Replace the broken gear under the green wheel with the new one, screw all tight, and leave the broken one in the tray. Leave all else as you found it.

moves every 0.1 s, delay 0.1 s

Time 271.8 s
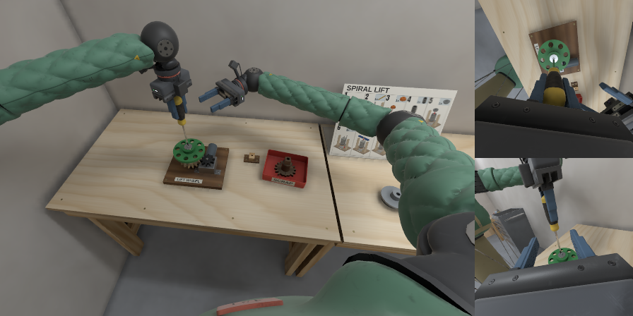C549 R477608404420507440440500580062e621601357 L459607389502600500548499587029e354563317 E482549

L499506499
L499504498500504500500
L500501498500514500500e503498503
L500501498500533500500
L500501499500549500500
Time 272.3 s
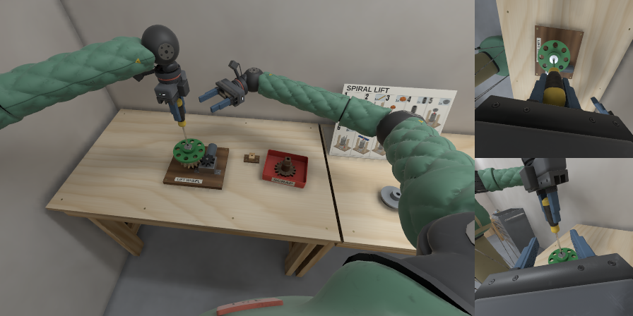C549 R477608404420507440440500580062e621601357 L459609389502600500529499596029e354563317 E482549

L499501499500556500500
L499501498500560500500
L499501498500559500500
L499501498500560500500
L499501498500559500500
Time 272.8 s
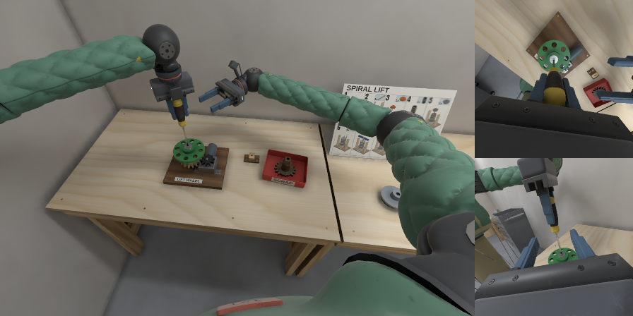C549 R477608404420507440440500580062e620601358 L459609389501600499595500532029e354561318 E482549

L499501498500559500500
L499501498500559500500
L499501498500560500500
L499501498500560500500e503497503
L499501498500560500500
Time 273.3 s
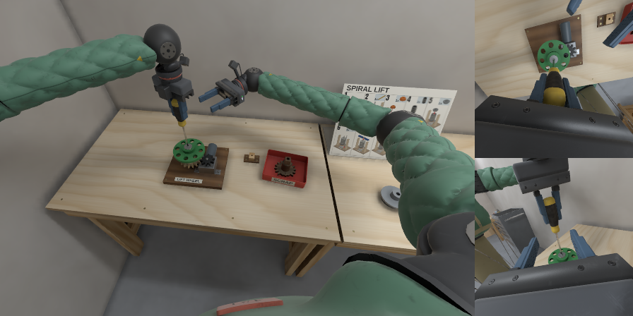C549 R477608404420507440440500580062e620601358 L458609389500600498577499436029e355560318 E482549

L500501498500559500500
L500501498500560500500
L499501499499559500500
L499501499499558500500
L499501498500560500500
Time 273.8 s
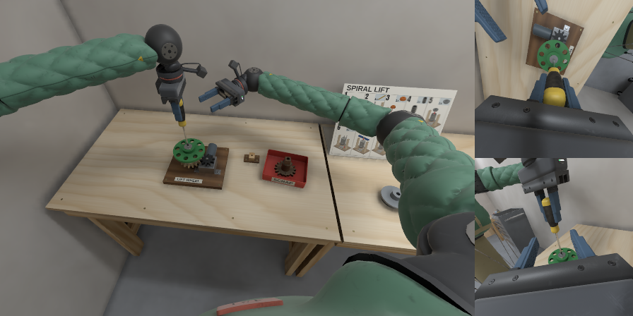C549 R477608404420507440440500580062e620601358 L458609390498600499485499401029e355557319 E482549

L499501498500559500500
L499501498500560500500e501498501
L499501498500558500500
L500501498500559500500
L500501499500559501500
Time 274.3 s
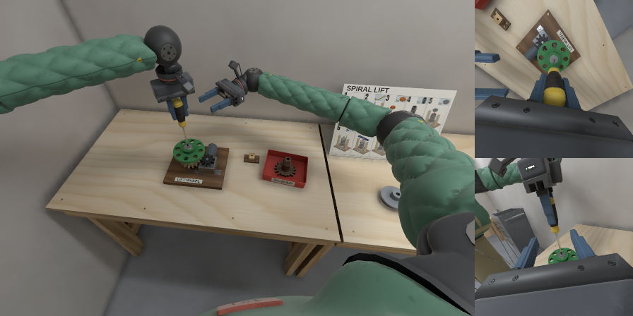C549 R477609404420507440440500580062e620601358 L458609390499600501407500463029e354556318 E482549

L500501499500555501500
L499501499500537500500
hold
hold
L499501498500501500500
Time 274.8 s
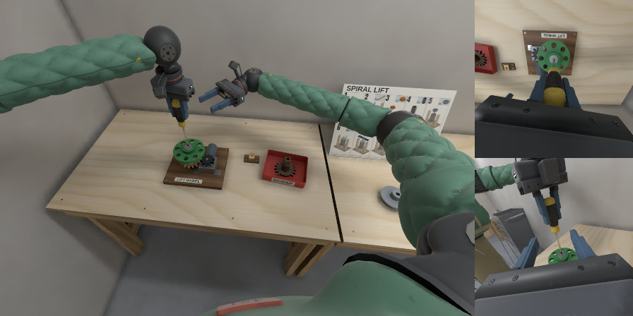C549 R477609404420507440440500580062e620601357 L459609390500600502406499534029e354555318 E482549

hold
hold
L499496499
L499493499500497500500
L499492498500478500500
L500495498501457500500
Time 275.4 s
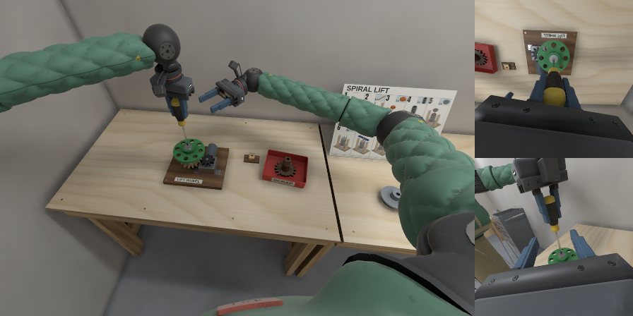C549 R477609404420507440440500580062e620601357 L459608390500600501405499531029e354555317 E482549

L500497498501445500500
L499498498500444500500e506503505
L499498498500443500500
L499498499500444500500
L500498499500443500500
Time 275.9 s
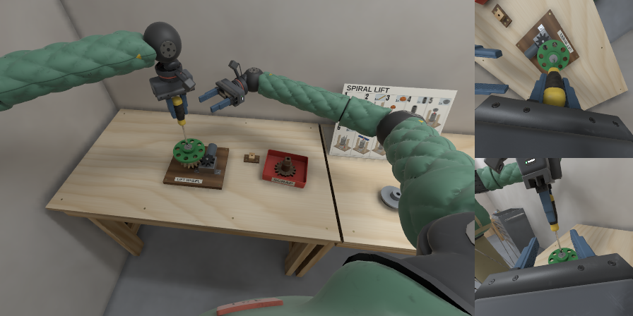C549 R477608404420507440440500580062e621601357 L458607389498600501420499440029e354554318 E482549

L499499498500443500500
L499499497501440500500
L499499498501440500500e504506503
L500498498500440500500
L500498498500440500500
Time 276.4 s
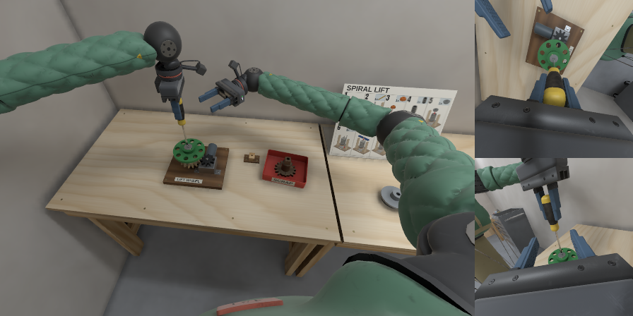C549 R477608404420507440440500580062e621601357 L458607389498600499511499401029e355556318 E482549

L500499498500441500500
L500499499500441500500e504505503
L500498499500441500500
L499497499501443500500
L499498498501442500500
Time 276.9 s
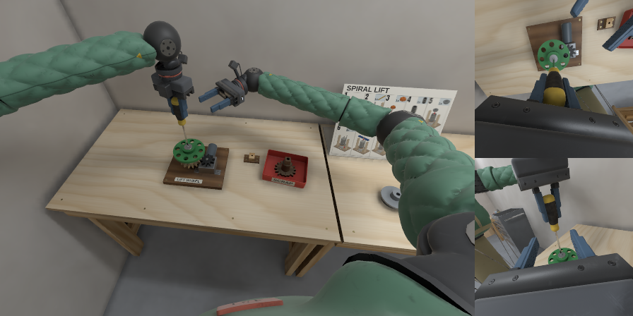C549 R477609404420507440440500580062e621601357 L459608389500600498592499460029e355558318 E482549

L500499498500443500500
L500499498500444500500
L500499499500444500500e504504503
L500498499500444500500
L500498499500443500500
